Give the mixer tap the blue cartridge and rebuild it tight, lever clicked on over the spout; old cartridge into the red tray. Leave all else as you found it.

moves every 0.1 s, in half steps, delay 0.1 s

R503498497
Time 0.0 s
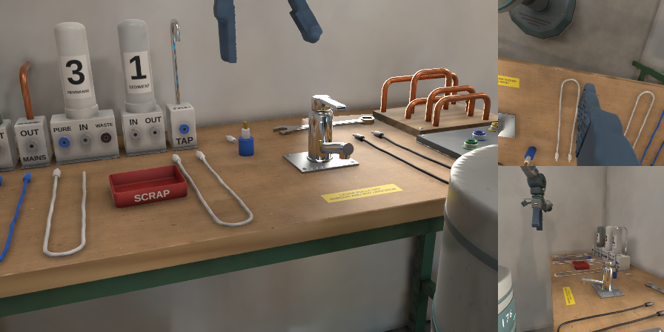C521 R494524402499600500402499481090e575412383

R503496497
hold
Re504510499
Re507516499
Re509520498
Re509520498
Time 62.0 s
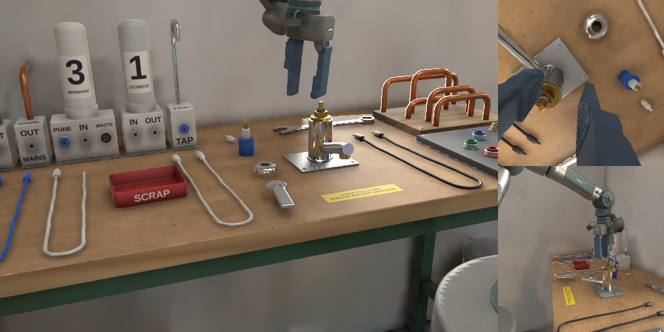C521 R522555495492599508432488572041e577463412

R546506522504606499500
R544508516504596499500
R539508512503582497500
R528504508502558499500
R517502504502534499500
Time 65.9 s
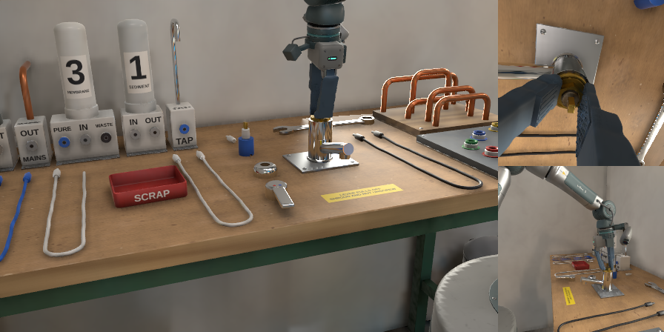C521 R533567498498599515482485597023e578463413

R501500494498484501500
R499500496498464501500
R495500497499436498500
R491500495499412498500
R491500492498396501500
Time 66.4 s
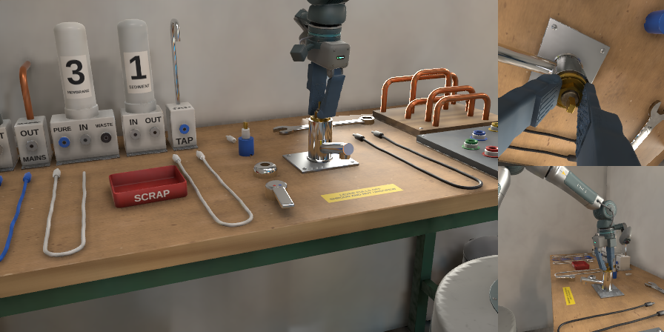C521 R532567498492599512442486580023e578464413

R492500491498390501500
R494500489498388501500
R495500488498388501500
R497500490498388501500
R498500488500388503500
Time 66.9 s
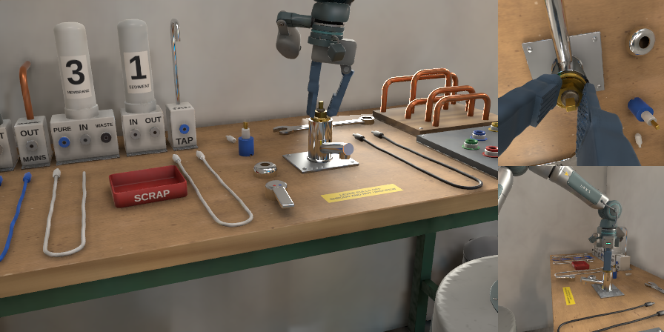C521 R531567495487599499401487492023e578465417

R501498489500386503500
R502498490500386503500
R505498491498388501500
R506498492498388501500
R507498496498386501500
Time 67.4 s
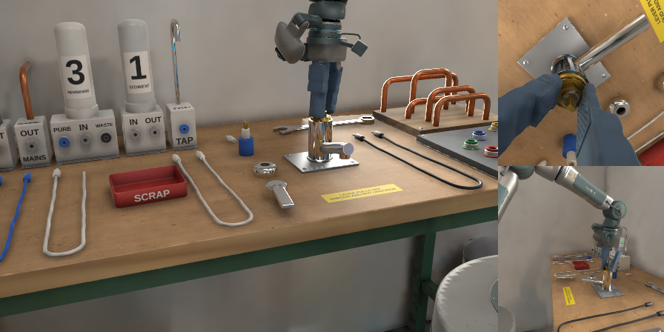C521 R533567492495599489456488411023e576467420

R509498498498386501500
R508498501498388501500
R508498501497388500500
R508498504497386500500
R507498505497386500500
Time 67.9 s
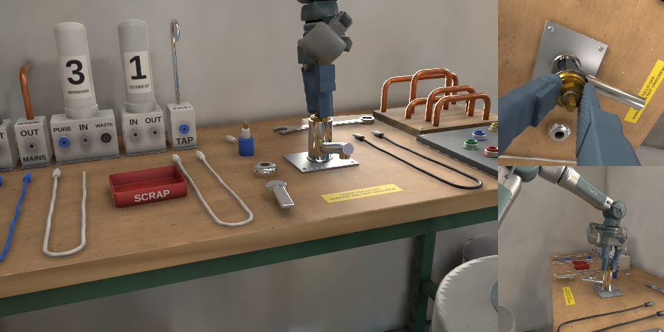C521 R536567493508599490555487417022e574468421

R506498508497388500500
R505498509497388500500
R502498509499392498500
R499498508499400498500
R499498506499424498500
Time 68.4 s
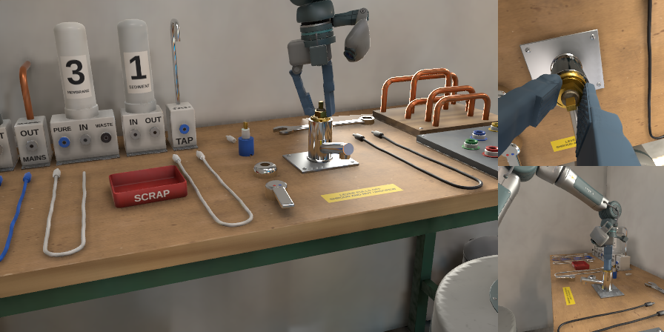C521 R537566495514599501599486501022e574467419

R498500504500450500518
R498500501500474500500
hold
R499498498
hold
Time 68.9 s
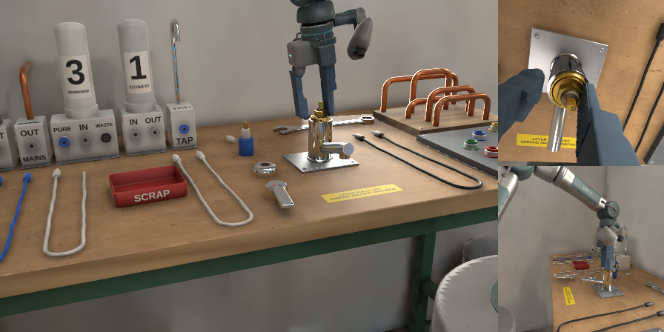C521 R537566496514599504596486524041e574466418

hold
R504496499500502500500
R507494499500508500500
R509494495500530500500
R507494489500554500500
R504496483500582500500
R500496482501602502500
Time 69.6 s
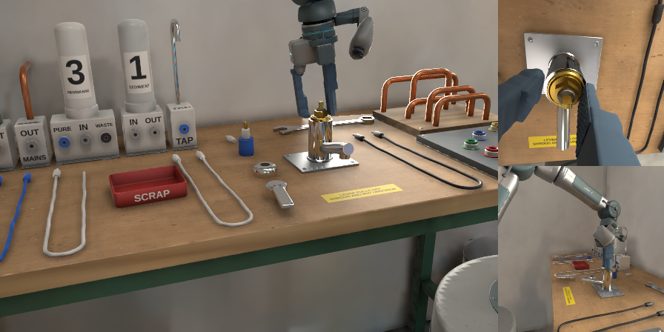C521 R538566495514599500599486495041e574467419

R495496481500612500500
R492498484500614500500
R489498486500614500500
R487498487500612500500
R482498491500612500500
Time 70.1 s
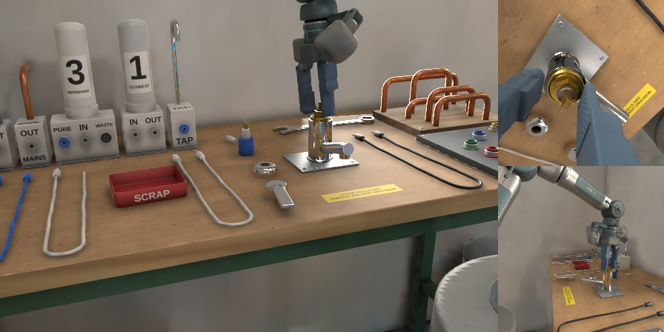C521 R536566491506599488545487412041e575467420

R481498495500614500500
R482498500501614502500
R485498504503612500500
R486496509500612500500
R488496510500614500500
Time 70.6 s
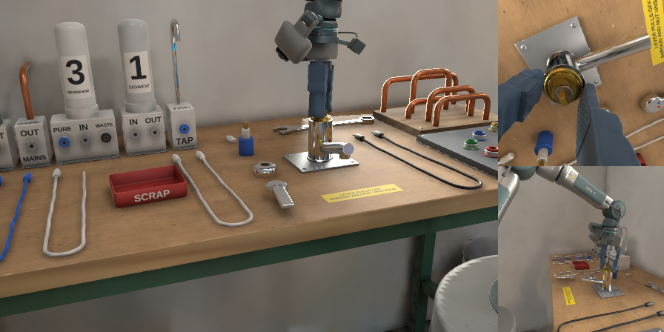C521 R531566491493599489445487418041e576467419

R490498513503614500500
R494498515503612500500
R498498517503612500500
R501498517502614499500
R506498516502610499500
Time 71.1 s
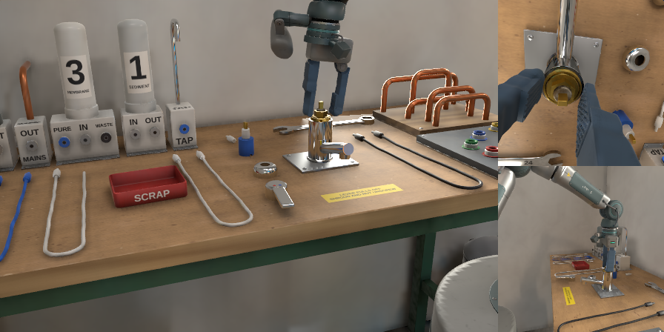C521 R529566496487599501401487508041e578465416

R510498512501602502500
R514500504501576502500
R513500497502548499460
R507498496502524499500
hold
